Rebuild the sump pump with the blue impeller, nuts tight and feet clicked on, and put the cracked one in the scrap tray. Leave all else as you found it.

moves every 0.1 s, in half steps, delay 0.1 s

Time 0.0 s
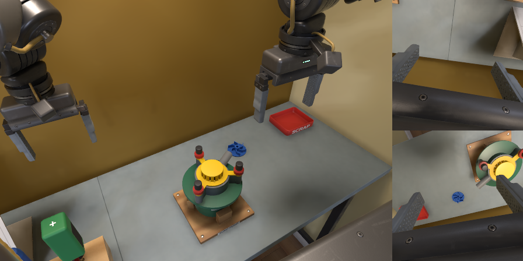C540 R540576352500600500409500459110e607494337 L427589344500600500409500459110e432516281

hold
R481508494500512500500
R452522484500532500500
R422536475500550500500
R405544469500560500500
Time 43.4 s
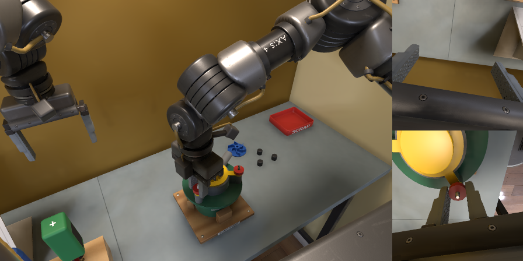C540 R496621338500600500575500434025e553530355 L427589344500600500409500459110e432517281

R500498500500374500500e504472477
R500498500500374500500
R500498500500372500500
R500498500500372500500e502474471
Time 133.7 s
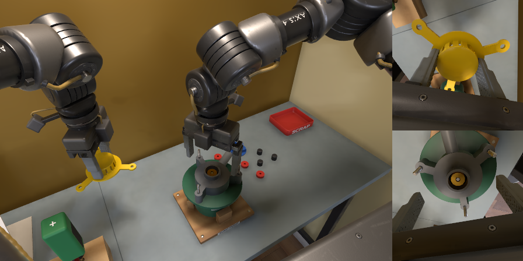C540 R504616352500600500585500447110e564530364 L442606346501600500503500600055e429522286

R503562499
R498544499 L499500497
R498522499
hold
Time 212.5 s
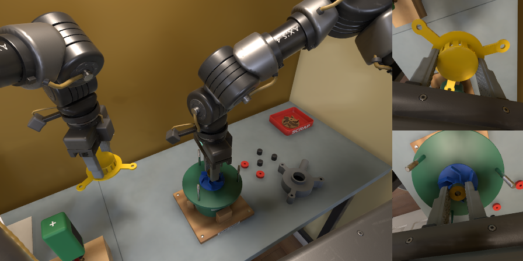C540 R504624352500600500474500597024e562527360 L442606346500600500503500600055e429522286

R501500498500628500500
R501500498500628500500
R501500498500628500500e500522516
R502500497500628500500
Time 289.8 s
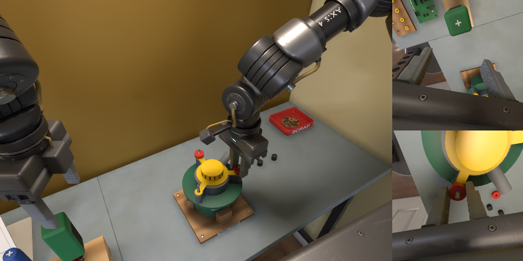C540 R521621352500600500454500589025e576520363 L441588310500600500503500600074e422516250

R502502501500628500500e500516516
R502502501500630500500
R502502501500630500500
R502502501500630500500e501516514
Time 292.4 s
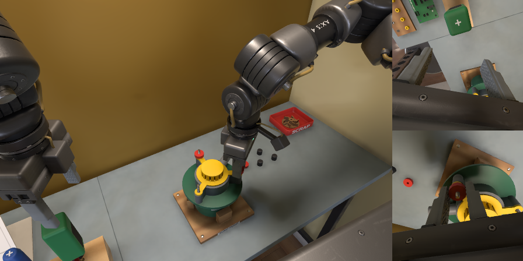C540 R521621352500600500457500410025e576534375 L441588310500600500503500600074e422516250

R502502501500374500500e502486492
R500502500500372500500
R500500500500370500500
R501500498500374500500e501482489
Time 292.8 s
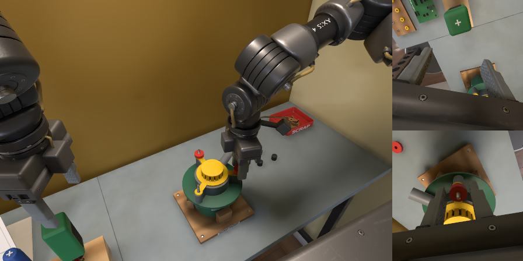C540 R521621352500600500529500404035e576532373 L441588310500600500503500600074e422516250

R500498500500372500500
R500498500500372500500
R500500500500370500500e502482488
R502500501500374500500
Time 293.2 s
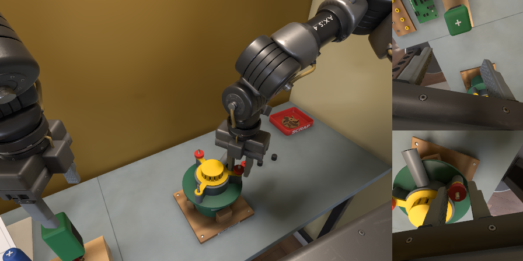C540 R521621352500600500592500460031e576529371 L441587310500600500503500600074e422516250

R500498500500372500500
R500498500500372500500e501482487
R500500500500372500500
R500500500500372500500
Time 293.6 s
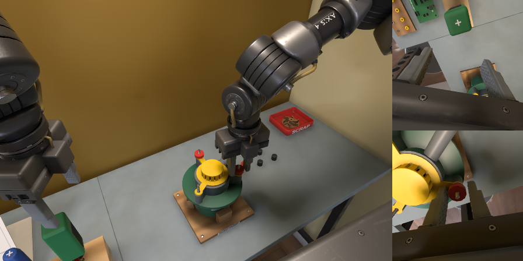C540 R521621352500600500590500544031e576526369 L441588310500600500503500600074e422516250

R500500500499374502500e501482487
R500498500499372502500
R501498498500370500500
R500498500500374500500
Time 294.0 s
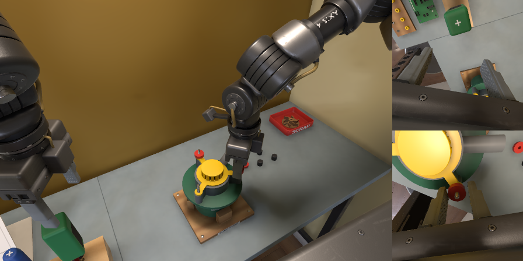C540 R521621352500600500524500597031e576522366 L441587310500600500503500600074e422516250

R500500500500372500500
R500500500499372502500e499482481
R500500500500372500500
R502498501502372501500
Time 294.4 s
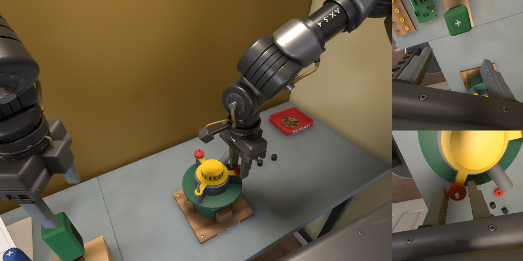C540 R521621352500600500442500581031e575519363 L441588310500600500503500600074e422516250

R500498500500372500500
R500500500500372500500
R500500500500372500500e495484481
R500500500500382500500
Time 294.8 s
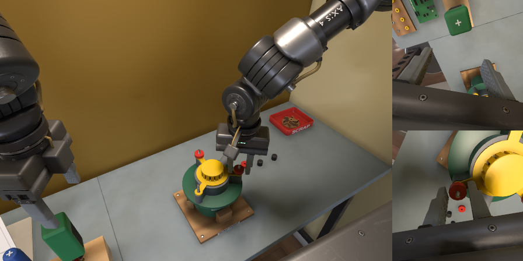C540 R521621352500600500400500507031e575516360 L441587310500600500503500600074e422516250

R500498500500420500500
R500500500
hold
hold
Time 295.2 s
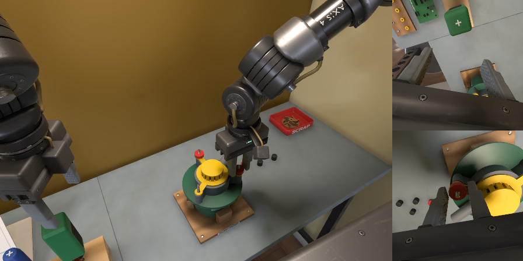C540 R521621352500600500412500453031e574514357 L441588310500600500503500600074e422516250

R500500500500548500469
R501500498500596500500e505510512
R500500500500626500500
R502500501500628500500
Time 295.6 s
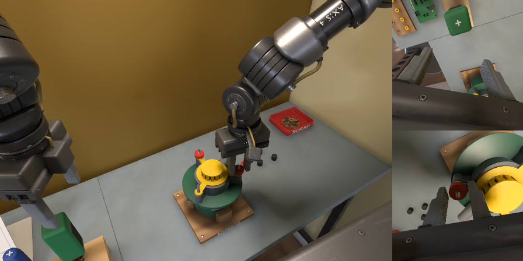C540 R521621352500600500402500480029e575515359 L441588310500600500503500600074e422516250

R502500501500628500500e504514518
R502500501500630500500
R500500500500628500500
R500500500500628500500e505514516
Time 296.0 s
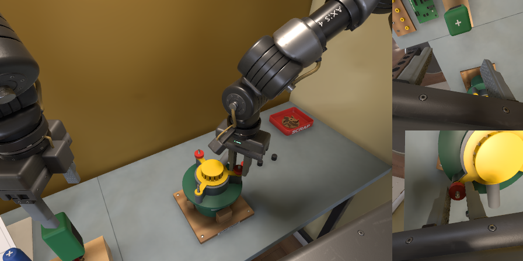C540 R521621352500600500422500562023e575518362 L441587310500600500503500600074e422516250

R500500500500628500500
R500500500500628500500
R500500500499628502500e505514516
R502500501500628500500
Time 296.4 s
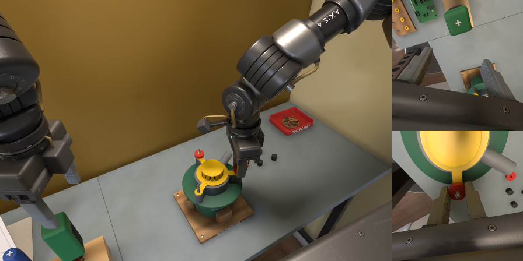C540 R521621352500600500497500600023e576522365 L441588310500600500503500600074e422516250

R501500503500628500500
R501500503500628500500
R501500503500628500500e501514510
R501500503500628500500
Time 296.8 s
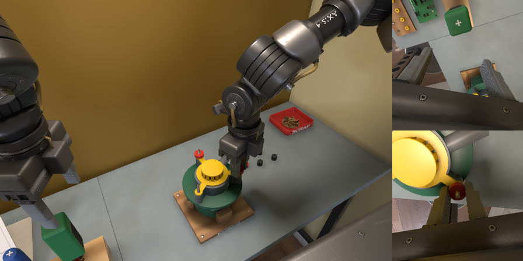C540 R521621352500600500574500567023e576525369 L441588310500600500503500600074e422516250

R501500503500628500500
R501500503500628500500
R501500503500628500500e499514511
R502500501500628500500
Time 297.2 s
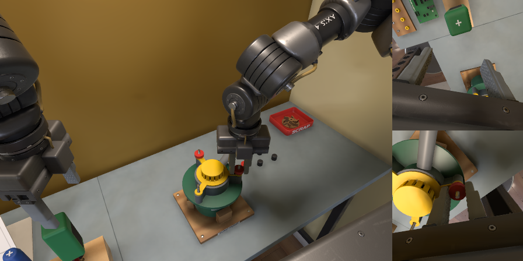C540 R521621352500600500599500486023e576528371 L441588310500600500503500600074e422516250

R502500501498628499500
R502500501498630499500e500514509
R502500501498628499500
R502500501498628499500
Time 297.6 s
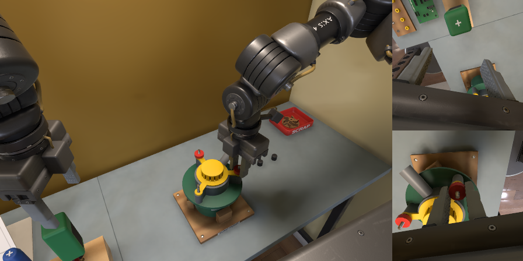C540 R521621352499600500553500416023e576531373 L441588310500600500503500600074e422516250

R502500501498628499500e500516509
R502500501498620499500
R502500501498580499500
R502500501500534500500
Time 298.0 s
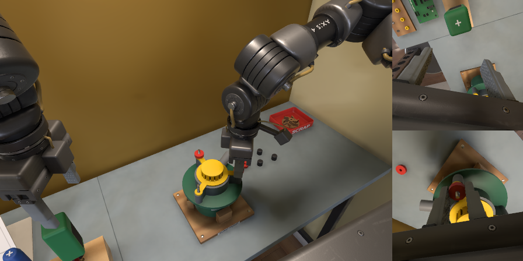C540 R521621352500600500471500404023e576534374 L441588310500600500503500600074e422516250

hold
R502500501500500500500
hold
R502500501500474500510
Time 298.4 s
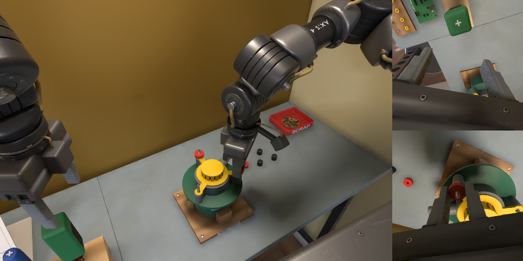C540 R521621352500600500457500410023e576535375 L441588310500600500503500600074e422516250

R502500501500428500508
R502500501500388500500e504482493
R502500501500372500500
R500498500499370502500
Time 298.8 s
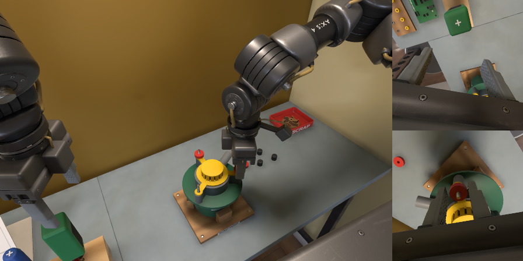C540 R521621352500600500506500400031e576534374 L441587310500600500503500600074e422516250

R501500498500372500500e501484489
R500500500500372500500
R501500498500372500500
R500500500500370500500e501482487
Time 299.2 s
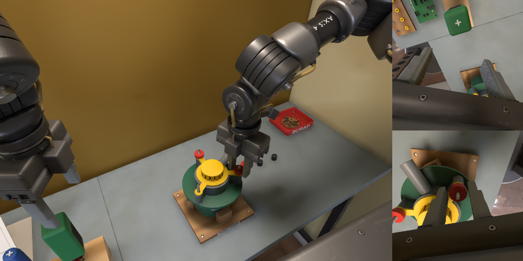C540 R521621352500600500581500441031e576530372 L441588310500600500503500600074e422516250

R500500500500372500500
R500498500502374501500
R500500500500372500500e501482487
R500500500500372500500
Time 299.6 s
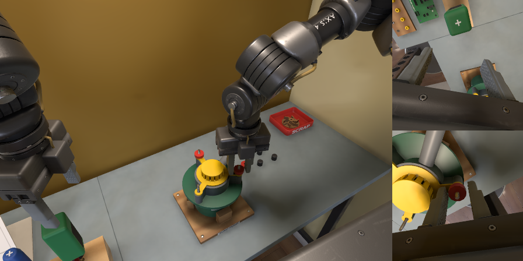C540 R521621352500600500597500523031e576527370 L441588310500600500503500600074e422516250

R500500500500372500500
R501498498500372500500
R500500500500372500500e501482487
R502500501500372500500
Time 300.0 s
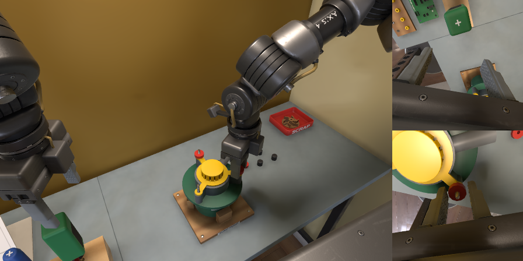C540 R521621352500600500544500590031e576524367 L441588310500600500503500600074e422516250

R500500500499372502500
R500498500499374502500e500482484
R500500500500374500500
R500500500502374501500
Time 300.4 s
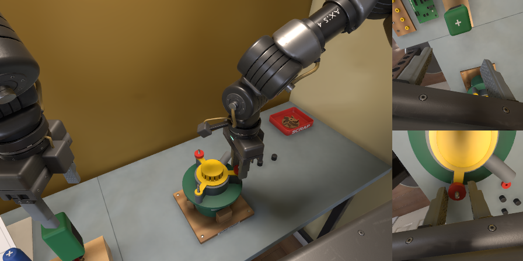C540 R521621352500600500460500592031e576521365 L441588310500600500503500600074e422516250

R501500498500372500500
R500498500500372500500e498484483
R502500501500370500500
R500500500500372500500
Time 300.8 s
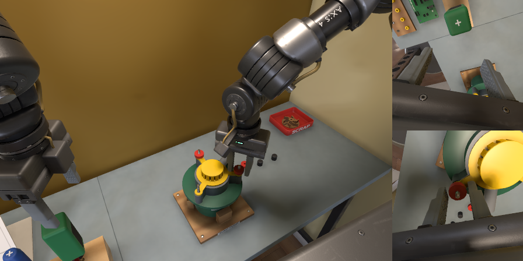C540 R521621352500600500404500529031e575518361 L441588310500600500503500600074e422516250

R500500500500374500500e496484479
R500498500500398500500
R500500500500444500500
R500500500500482500500
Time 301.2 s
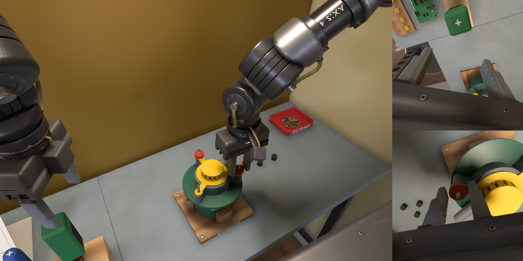C540 R521621352500600500411500455031e574515357 L441588310500600500503500600074e422516250

hold
hold
R500500500500548500469
R500500500500598500500
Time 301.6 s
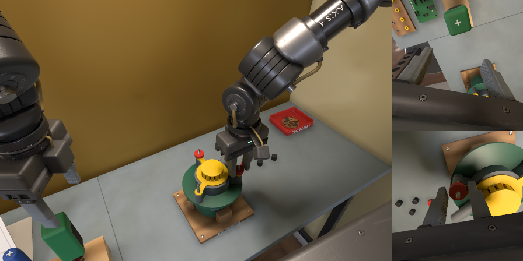C540 R521621352500600500411500454031e574514357 L441588310500600500503500600074e422516250

R500500500500626500500e506512517
R502500501500628500500
R502500501500628500500
R502500501500628500500
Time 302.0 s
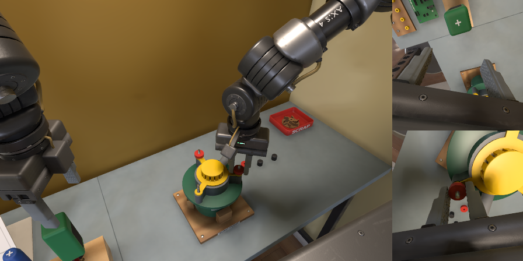C540 R521621352500600500406500534025e575517360 L441588310500600500503500600074e422516250

R500500500500628500500e503512515
R500500500500628500500
R500500500500628500500
R500500500500626500500e505514516
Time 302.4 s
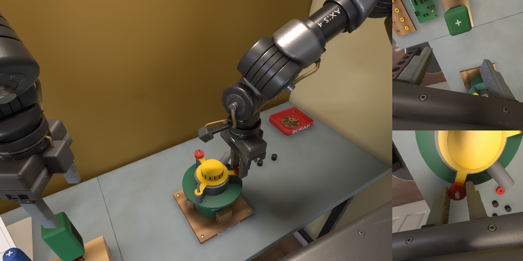C540 R521621352500600500466500594025e575520364 L441587310500600500503500600074e422516250

R500500500500626500500
R500500500500628500500
R502500501500628500500e504514514
R502500501500628500500
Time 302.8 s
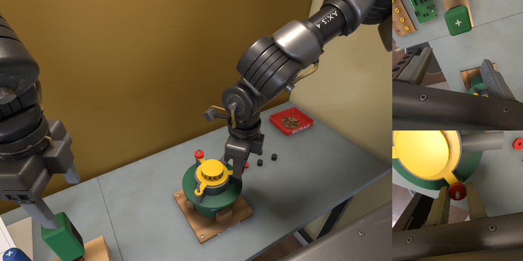C540 R521621352500600500549500587025e576523367 L441588310500600500503500600074e422516250

R501500503500630500500
R501500503500628500500e501516514
R501500503500628500500
R501500503500628500500
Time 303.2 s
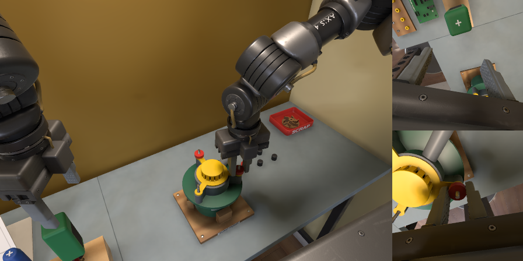C540 R521621352500600500598500519025e576527370 L441587310500600500503500600074e422516250

R501500503500630500500e503514511
R502500501500628500500
R502500501500626500500
R502500501500628500500e500514512
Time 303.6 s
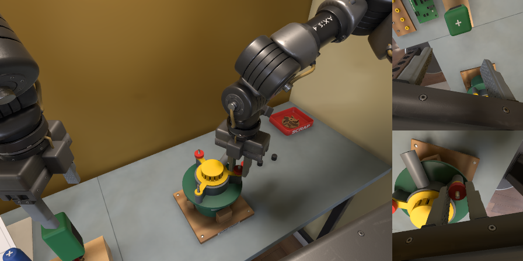C540 R521621352500600500584500446025e576530372 L441588310500600500503500600074e422516250

R502500501500628500500
R502500501500628500500
R502500501500626500500e501514510
R502500501500620500500
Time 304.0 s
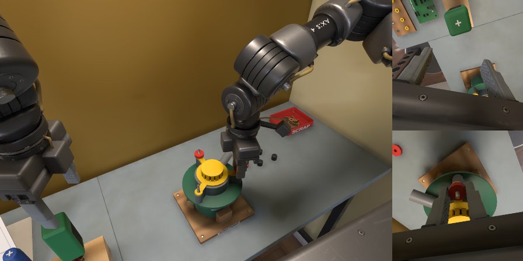C540 R521621352500600500501500400025e576533374 L441588310500600500503500600074e422516250

R502500501500578500500
R502500501500534500500
hold
hold
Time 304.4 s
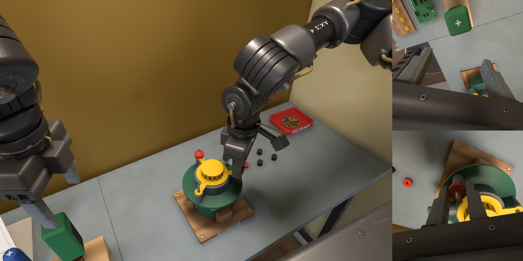C540 R521621352500600500457500410025e576535375 L441588310500600500503500600074e422516250

R502500501500452500510
R502500501500402500506e503484490
R502500501500372500500
R501498498500370500500
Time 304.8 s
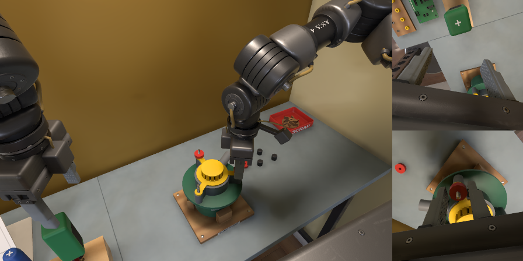C540 R521622352500600500495500400031e576534375 L441588310500600500503500600074e422516250

R501498498500372500500
R500500500500372500500e501482489
R500500500500372500500
R500500500500372500500
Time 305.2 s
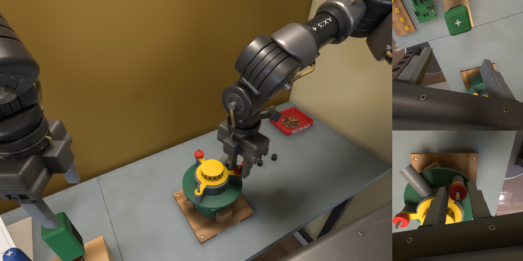C540 R521621352500600500574500432031e576531373 L441588310500600500503500600074e422516250

R501500498500372500500e501482489
R500500500500370500500
R500498500499372502500
R500500500499372502500e502484488
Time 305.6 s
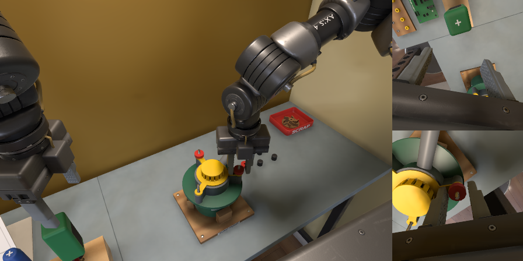C540 R521621352500600500599500514031e576527370 L441588310500600500503500600074e422516250

R500500500500374500500
R500500500502372501500
R500498500500372500500
R502498501500374500500e502482485
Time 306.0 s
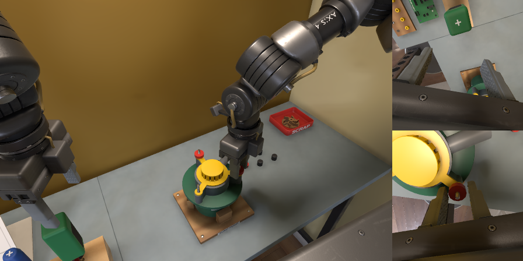C540 R521621352500600500554500584031e576524368 L441588310500600500503500600074e422516250

R500500500500372500500
R500500500499372502500
R501500498499372502500e500482484
R502500501500372500500
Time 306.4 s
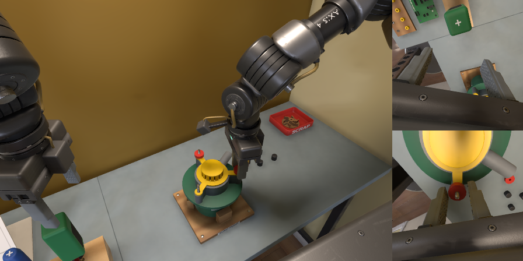C540 R521621352500600500471500596031e576521365 L441588310500600500503500600074e422516250

R500500500502372501500
R498500499500372500500
R500500500500372500500e496484482
R500498500500372500500
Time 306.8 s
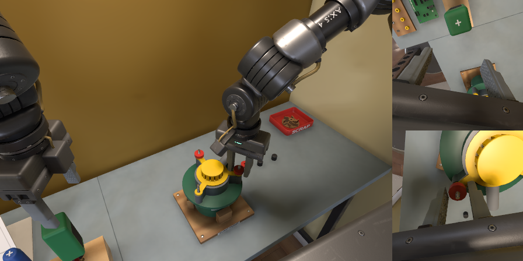C540 R521622352500600500408500539031e575518362 L441588310500600500503500600074e422516250

R502498501500374500500
R500500500500380500500
R500500500500420500500
hold
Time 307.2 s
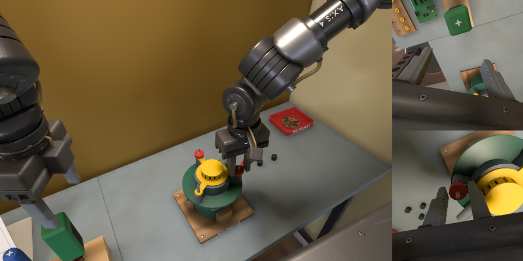C540 R521621352500600500409500459031e574515358 L441588310500600500503500600074e422516250

R500500500500494500500
hold
hold
R500500500500548500469e503500504
R500500500500596500500
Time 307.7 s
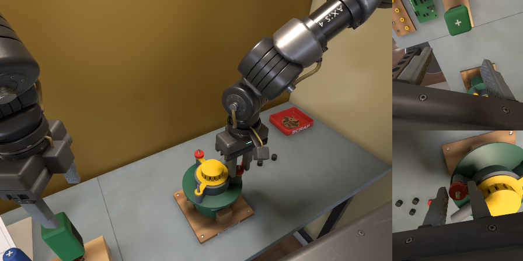C540 R521622352500600500412500452031e574515358 L441588310500600500503500600074e422516250

R500500500500626500500
R502500501500628500500e506514517
R502500501500628500500
R500500500500628500500
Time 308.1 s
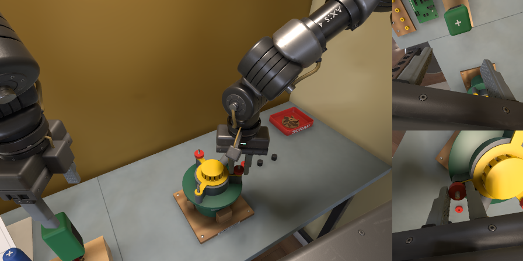C540 R521622352500600500403500523025e575517361 L441588310500600500503500600074e422516250

R500500500500628500500e504514518
R500500500500628500500
R500500500500630500500
R500500500500628500500e504514514
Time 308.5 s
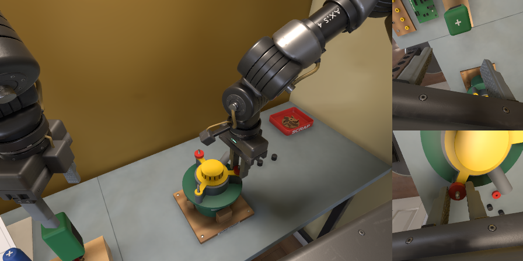C540 R521622352500600500455500589025e575520364 L441587310500600500503500600074e422516250

R500500500500628500500
R500500500500628500500
R500500500500628500500e503514515
R500500500500628500500
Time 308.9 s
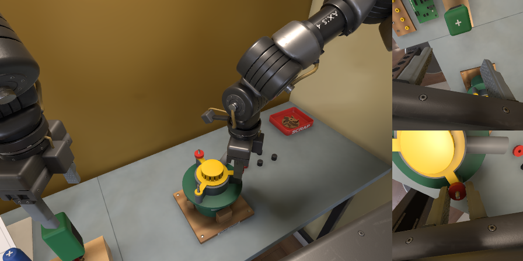C540 R521622352500600500540500592025e576524367 L441588310500600500503500600074e422516250

R502500501500626500500
R501500503500626500500e504516514
R501500503500628500500
R501500503500630500500
